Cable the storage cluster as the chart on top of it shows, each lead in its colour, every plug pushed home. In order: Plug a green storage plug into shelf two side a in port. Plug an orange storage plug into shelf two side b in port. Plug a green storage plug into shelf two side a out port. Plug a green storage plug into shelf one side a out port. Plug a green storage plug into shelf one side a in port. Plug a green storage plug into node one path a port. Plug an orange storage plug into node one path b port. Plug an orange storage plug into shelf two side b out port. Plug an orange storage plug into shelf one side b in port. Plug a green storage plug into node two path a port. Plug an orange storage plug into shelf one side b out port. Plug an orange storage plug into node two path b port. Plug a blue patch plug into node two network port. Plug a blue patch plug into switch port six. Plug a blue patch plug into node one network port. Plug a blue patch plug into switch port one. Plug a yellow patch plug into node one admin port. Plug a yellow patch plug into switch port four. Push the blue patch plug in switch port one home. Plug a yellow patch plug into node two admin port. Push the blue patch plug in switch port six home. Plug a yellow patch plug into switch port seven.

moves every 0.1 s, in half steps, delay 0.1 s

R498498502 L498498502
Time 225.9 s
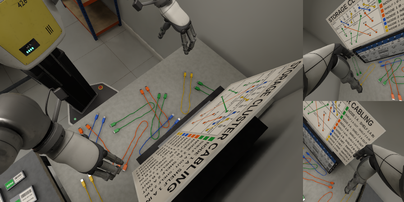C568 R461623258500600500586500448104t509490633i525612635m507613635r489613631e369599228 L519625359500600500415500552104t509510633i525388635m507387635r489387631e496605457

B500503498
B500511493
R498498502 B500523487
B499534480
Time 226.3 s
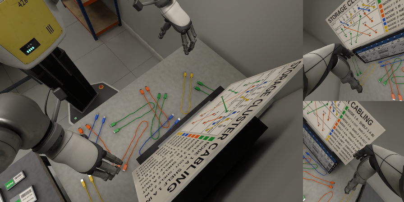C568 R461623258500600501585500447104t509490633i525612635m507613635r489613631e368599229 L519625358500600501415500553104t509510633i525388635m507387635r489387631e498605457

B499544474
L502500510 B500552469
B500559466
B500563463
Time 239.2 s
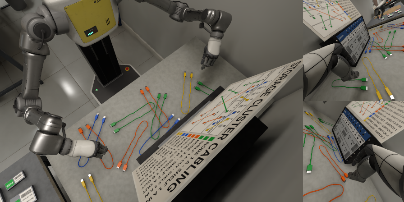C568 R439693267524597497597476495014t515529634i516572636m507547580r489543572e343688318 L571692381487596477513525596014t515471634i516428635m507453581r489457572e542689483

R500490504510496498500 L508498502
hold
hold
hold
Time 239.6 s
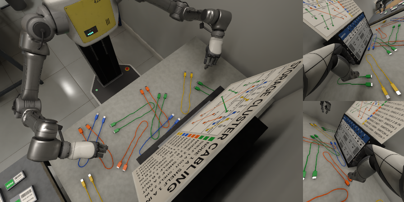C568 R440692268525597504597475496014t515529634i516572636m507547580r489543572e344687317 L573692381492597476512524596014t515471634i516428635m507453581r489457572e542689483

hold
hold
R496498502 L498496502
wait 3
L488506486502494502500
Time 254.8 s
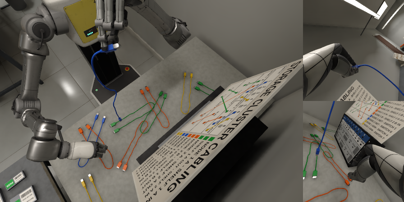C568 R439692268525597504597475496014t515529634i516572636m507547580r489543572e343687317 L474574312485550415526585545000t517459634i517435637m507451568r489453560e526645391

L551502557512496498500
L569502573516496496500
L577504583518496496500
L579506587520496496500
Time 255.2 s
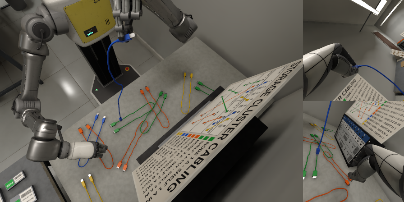C568 R439692268525597504597475496014t515529634i516572636m507547580r489543572e343687317 L485575322488557419527581553000t517459634i517435637m507451568r489453560e536642400

L579506587520496496500
L579506587520494496500e551484575
L581506587520494496500e545484575
L581506585520496494500e541480579
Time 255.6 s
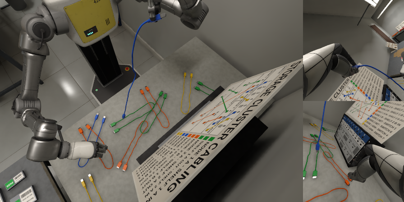C568 R439692268525597504597475495014t515529634i516572636m507547580r489543572e343687317 L502577341493568427527572564000t517459634i517435637m507451568r489453560e549638416

L581506585520496494500e535486576
L579508585518496494500
L577510581516498494500
L575508579514498492500
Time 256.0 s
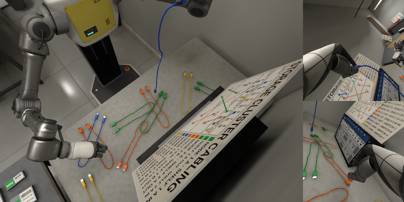C568 R439692269525597504597475495014t515529634i516572636m507547580r489543572e343687317 L520580359498577437528561574000t517459634i517435637m507451568r489453560e557635433

L575510577514500492500
L575510577512502492500e513502562
L573512575510502492500e509508554
L571512573508504490500e507508550
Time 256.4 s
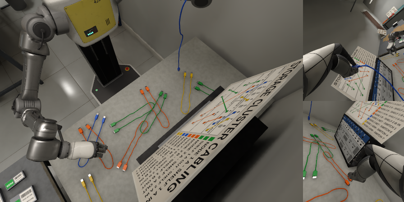C568 R439692269525597504597475496014t515529634i516572636m507547580r489543572e343688317 L539583378503583445532552579000t517459634i517435637m507451568r489453560e561636452

L571512571508504490500e505500568
Re508498502 L571512569506506490500e503496580
L569512571506506490500e501496574
L567518569506506490500e497498578
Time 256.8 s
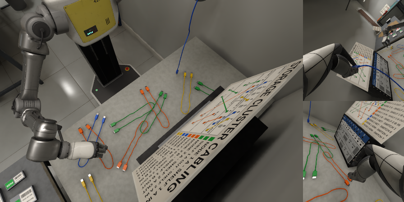C568 R439692268525597503597475495014t515529634i516572636m507547580r489543572e343687317 L553585391507585447538547580000t517459634i517435637m507451568r489453560e562636464

L561520561506504490500e495498568
L549532551508502494500e493500562
L524554526512500502500e491514556
L498572500516496508500t504476490i504526489e493524536
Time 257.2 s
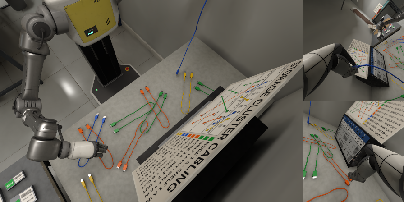C568 R439692269525597503597475495014t515529634i516572636m507547580r489543572e344688317 L566591404510586451543541580000t517459634i517435637m507451568r489453560e561636479

L480582480518492512500t504479492i504524491
L468586470520492516500t504481493i502522492
L466586468518492516500t504479492i499524490
L466588470518494516500t505476490i501527489
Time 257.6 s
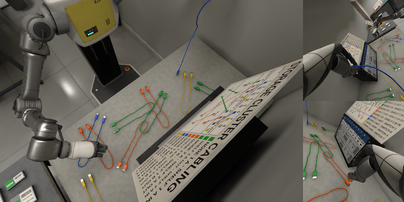C568 R439692269525597503597475496014t515529634i516572636m507547580r489543572e344688317 L563611401503593465536532588000t517459634i518435637m507451568r489453560e559645485

L466586470518494516500t505474489i505528488
L468586470520494516500t506472488i506530487
L468586470520496516500
L468588470518496516500e492544486
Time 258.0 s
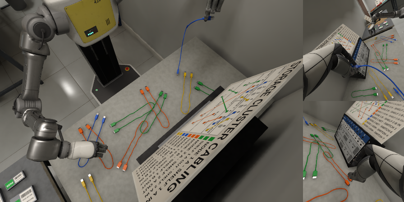C568 R439692269525597503597475496014t515529634i516572636m507547580r489543572e344688317 L555631395493598479528522593000t517459634i518435637m507451568r489453560e557653485

L468588474518494514500
L470590478518492514500t505476490i505526489
L472592488516490514500t505474489i505528488
L476594498514486514500t506473488i506529487
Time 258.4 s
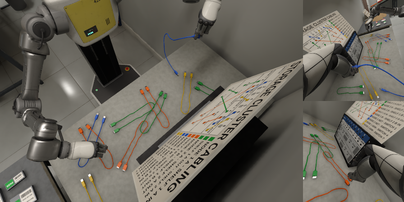C568 R439692269525597503597475495014t515529634i516572636m507547580r489543572e344688317 L549648390485598491523513597000t517459634i517435637m507451568r489453560e556659484

L482594510512482512500
L488594520510478510500t505480492i504522491e471554536
L492592532508474508500t504482493i503519493e463556549
L497590542506470506500t504487495i502515495e455552561
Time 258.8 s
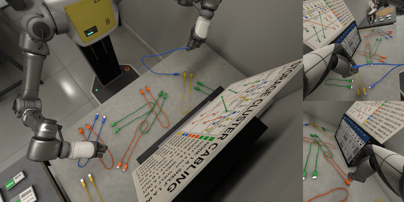C568 R439692269525597504597475496014t515529634i516572636m507547580r489543572e344688317 L545669392476597498509505600000t517459634i517435637m507451568r489453560e551670490

L501584552504468504500t504487496e447546571
L503580560504466504500t504486495e439546577
L505578564502464502500t504486495
L509576564502464500500t505483494i503517494
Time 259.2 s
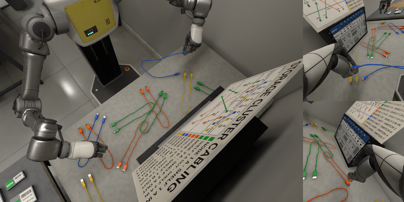C568 R439692269525597504597475496014t515529634i516572636m507547580r489543572e344688317 L545688402472596495485501599000t517460634i517435636m507451568r489453560e539681506

L509576566502464500500t505480493i504520493
L507576566502464502500t505478491i504523491
L507576566502464502500t505476490i504526490e411546549
L509576564502464500500t505473489i504528488
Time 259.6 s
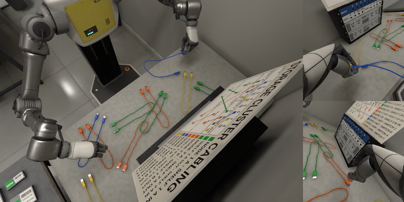C568 R439692269525597504597475496014t515529634i516572636m507547580r489543572e344688317 L547705416473596488458499591000t517459634i518435637m507451568r489453560e521690522

L509574562502466500500t505472488i505529487
L509572558502470500500i504530487
L513564546502478500500
L514556530500488500500
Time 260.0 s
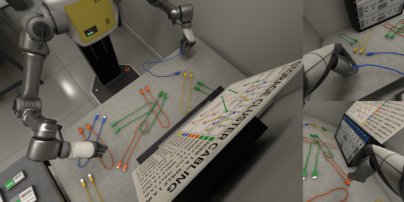C568 R439692269525597503597475496014t515529634i516572636m507547580r489543572e344688317 L550723430476595482435498576000t517459634i517435637m507451568r489453560e499699531

L514546520500494500500
L514540516
L514532512
L510526510t505480492i504522491
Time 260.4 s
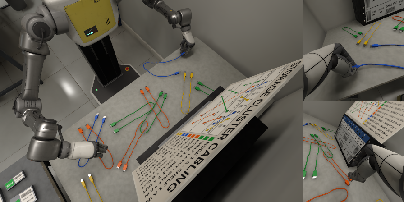C568 R439692269525597503597475496014t515529634i516572636m507547580r489543572e344688317 L553733434477595481432498573000t517459634i517435637m507451568r489453560e495700531

L506516508t504483494i503520493
L502504504500500498500t504487495i502515495
L500502502t504485495i502516495
Lt504482493i503519493
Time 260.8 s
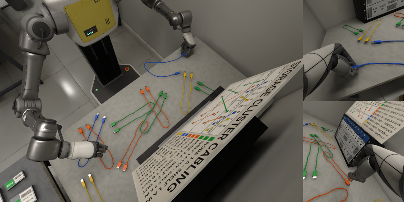C568 R439692269525597503597475496014t515529634i516572636m507547580r489543572e344688317 L554736435477595481432498573000t517460634i517435636m507451568r489453560e494701531

L502500500500502500500t505477491i504522491
L510492492500510500500t505475490i504525490
L522482480500520500500t506472488i505527489
L532482470500528500500t505480492i500521492e576476477
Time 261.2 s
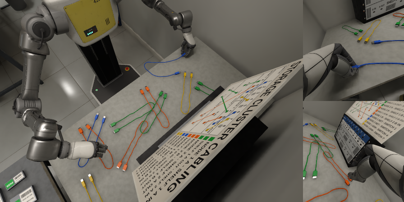C568 R439692269525597503597475496014t515529634i516572636m507547580r489543572e344688317 L555735435477596482434499575000t517459634i521436637m507451568r489453560e496700531

L539488463500534500500t505484494i491519492e584474467
L543492461500538500500t506482493e587472459
L543494461500538500500t506478492i502523491e583472451
L543496461500538500500t507475490i505525490e577476445
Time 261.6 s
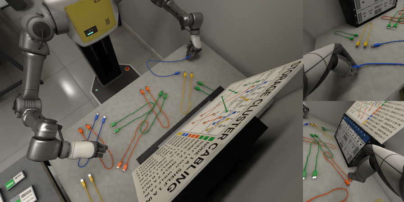C568 R439692269525597503597475496014t515529634i516572636m507547580r489543572e344688317 L563733427473596488455498589000t517460634i517435636m507451568r489453560e513694525

L543496461500538500500t507473488i505528488
L541496459500538500500t507472488i506529488
L541496459500538500500t507472488
L538498465498534498500t507473488
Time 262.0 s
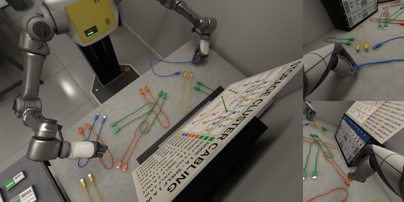C568 R439692269525597503597475496014t515529634i516572636m507547580r489543572e344688317 L573733419470595497483498598000t517459634i517435637m507451568r489453560e529689512

L530502472498528498500
L512512484500516500500
L498518496
R498498502 L494514502500500498500t506476490i505526489
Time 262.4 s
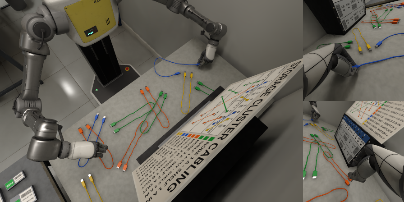C568 R439692269525597503597475496014t515529634i516572636m507547580r489543572e344688317 L579734412470595503503498600000t517459634i517435637m507451568r489453560e538687500

Lt505484494i503518494
Lt506482493i504520493
Lt506479491i504523491
Lt505482494i503518494
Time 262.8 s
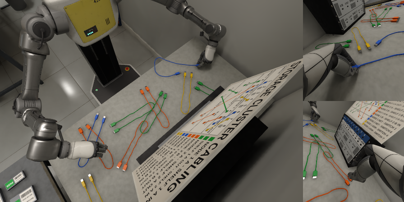C568 R439692269525597503597475495014t515529634i516572636m507547580r489543572e344688317 L579736412471596502504498600000t517459634i517435637m507451568r489453560e537688499

L496502502t501494498i500506498
Lt500501500i500499500
hold
Li500498500
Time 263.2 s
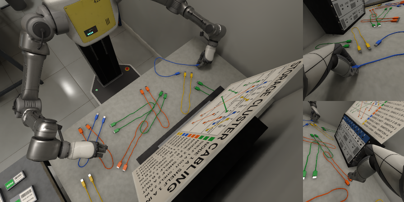C568 R439692269525597503597475496014t515529634i516572636m507547580r489543572e344688317 L579736412471596502504498600002t517461634i517435636m507451568r489453560e537688500

Lt500499499
Lt500501499i499495500
Lt499505500i499492500m500501503r500502503
Lt499510500i499489500m500502505r500503507
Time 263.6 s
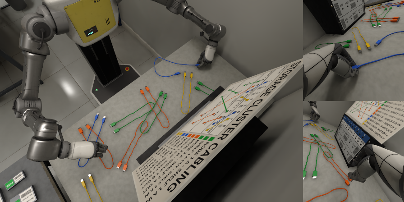C568 R439692269525597503597475496014t515529634i516572636m507547580r489543572e344688317 L579736412471596503504498600004t516463634i517435636m507451568r489453560e537688500

Li499489500m500501508r500503507
Lt499505500i499490500m500500505r500502507
Lt500502500m500500503r500501505
R498496502 L498496502m500500502
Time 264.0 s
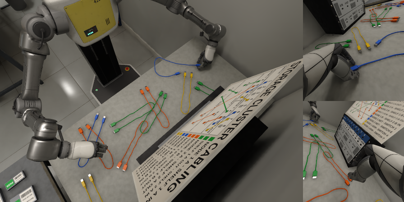C568 R439692269525597503597475496014t515529634i516572636m507547580r489543572e344688317 L579736413471596503504498600016t515471634i516426635m507453575r489457569e537688500

R498482502 L502480500t501492499i501505499m500500504
R498464502 L508458500t502482495i503518496m500500501r500499498
R498442502 L512438500t503473491i504527492m500500497r500500497
R498424500502502500500 L512430498t499506501i499495501m499500502r500500501
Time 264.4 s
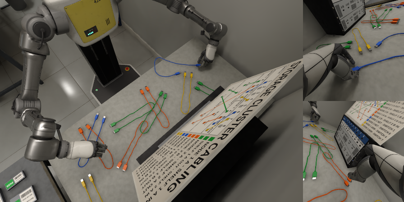C568 R439688269525597503597475496014t515529634i516572636m507547580r489543572e344686316 L580732412471596503503498600007t516465633i517429634m507453578r489457570e538686500

R498418502 L506444494498502498500i498489504
R498422502 L500462490m500500502
R500440502 L496466486496502498500i499497501m500500502
R500460500 L492460482494502496500m500500501
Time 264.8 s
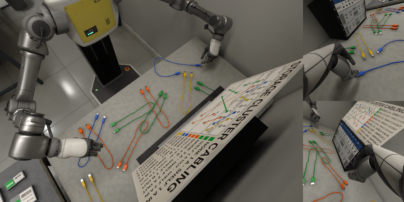C568 R439672269525597504597475494014t515529634i516572636m507547580r489543572e345678310 L581720411472596502504499600012t515469634i517428635m507453579r489457571e541681500

R498480502 L488442472492502494500
L485418458488502490500
L483398448484504488500
L479386442484504486500
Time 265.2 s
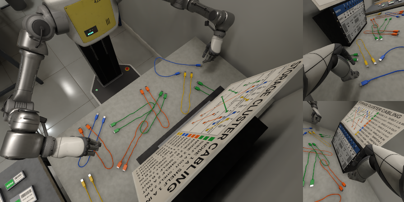C568 R439667269525597504597475494014t515529634i516572636m507547580r489543572e345675308 L580708404477597497506505600014t515471634i516428635m507453580r489457571e543679498

L479384440482504486500
L479386442482504488500
L481394446484502490500
L483404452484502490500
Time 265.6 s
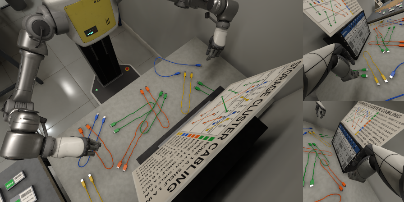C568 R439667269525597504597475494014t515529634i516572636m507547580r489543572e345675308 L576683391486598485510516598014t515471634i516428635m507453580r489457571e548673493

L487428464488502492500e513490464
L492452478492500496500
L496478490496500498500
L498494498
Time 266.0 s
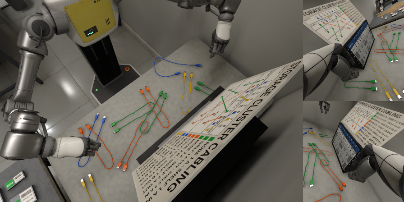C568 R439667269525597504597475494014t515529634i516572636m507547580r489543572e345675308 L574667382492597477512524596014t515471634i516428635m507453580r489457571e552670486

hold
hold
hold
L498498502
L498498500
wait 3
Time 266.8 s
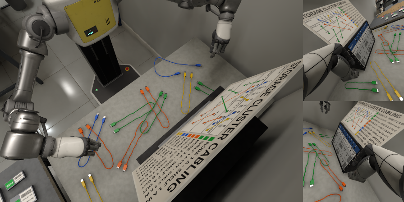C568 R439667269525597504597475494014t515529634i516572636m507547580r489543572e345675308 L573667381492597476512524596014t515471634i516428635m507453580r489457571e552669485

R498502502 L498502502
R498514502e508518498 L498514502e500516496
R498530502e510534498 L498528502e500534496
R500542500e506544500 L498542500e500544496
R500548500e504544500 L500548500e498546498
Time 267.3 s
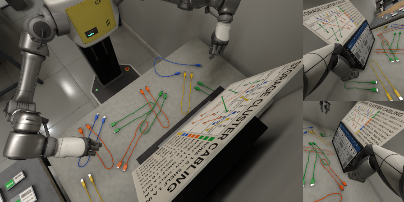C568 R439671269525597504597475494014t515529634i516572636m507547580r489543572e346679309 L573670381492597476512524596014t515471634i516428635m507453580r489457571e552673485

R498546502e502544500 L498548502e498546500
R498542504e504544500 L498542504e500544498
R498538502e504540498 L498536502e500542496
R498538502e504538498 L500536502e502540496
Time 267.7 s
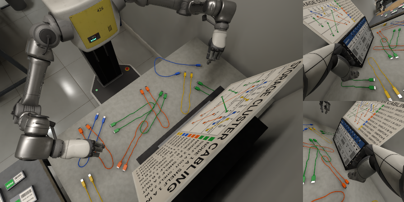C568 R439681269525597504597475494014t515529634i516572636m507547580r489543572e346688309 L573681381492597476512524596014t515471634i516428635m507453580r489457571e551683485

R498538502e504540498 L500538502e502540496
R500538502e506540498 L498538502e502542496
R500530502e506536494 L498530500e504538494
R498516502e506522494 L498516500e504524494
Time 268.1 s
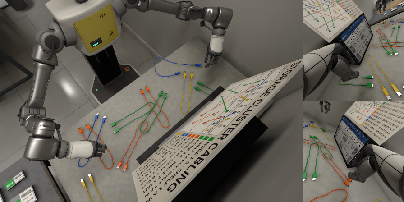C568 R439690269525597504597475494014t515529634i516572636m507547580r489543572e346697309 L573690381492597476512524596014t515471634i516428635m507453580r489457571e552692485

hold
hold
R498498502
hold
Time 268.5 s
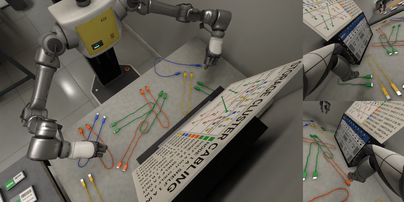C568 R439692269525597504597475494014t515529634i516572636m507547580r489543572e346700308 L573692381492597476512524596014t515471634i516428635m507453580r489457571e552694485

hold
L490504498500494496500
L474510490502484492500
L452518481504472486500
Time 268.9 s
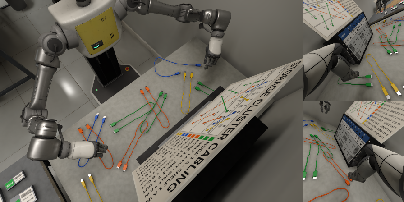C568 R439692269525597504597475494014t515529634i516572636m507547580r489543572e346700308 L573692381494597476511524596014t515471634i516428635m507453580r489457571e552695485

L430528471508462478500
L411536461512454472500e489540452
L399542453514446468500e489550404
L395542448518442468500
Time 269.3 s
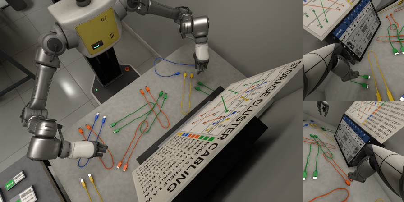C568 R439692269525597504597475494014t515529634i516572636m507547580r489543572e346700308 L560698375514598484488518598014t515471634i516428635m507453580r489457571e550701482

L393542446522442470500
L409536455520452474500
L429524465518466482500e506454384
R500496504 L444518473516476488500e555352417
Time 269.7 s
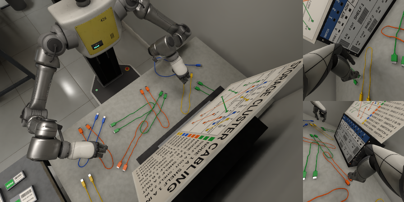C568 R439692268525597504597475494014t515529634i516572636m507547580r489543572e346700308 L538708364538592509451512586014t515471634i516428635m507453580r489457571e547704446

L456518479516476490500e561294419
L462522483516474492500e527294404
L452526475518468494500e480312372
L444528469522462492500e440344351
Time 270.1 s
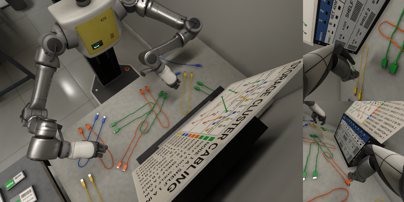C568 R439692269525597504597475494014t515529634i516572636m507547580r489543572e346700308 L529712360543587524439509578014t515471634i516428635m507453580r489457571e554671431

L437526465522462490500e412388353
L433528465524462492500e394432366
L436528467524462494500e388460384
L448524475518472496500e407480415
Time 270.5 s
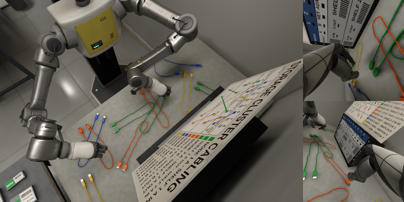C568 R439692268525597504597475494014t515529634i516572636m507547580r489543572e346700309 L516718354540577550419503559014t515471634i516428635m507453580r489457571e537646400

L466514484512482500500e439486451
L484506496
hold
L500500502500500500500
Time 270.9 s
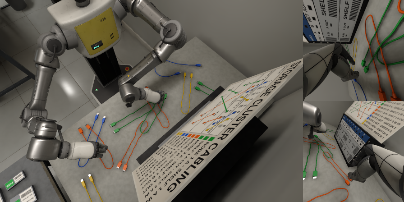C568 R439692269525597504597475494014t515529634i516572636m507547580r489543572e346700308 L508722350532571563411500546014t515471634i516428635m507453580r489457571e522642387

hold
hold
L506508516t500498500i500502500e500488502
L514520528t500496499i500504499e498478502
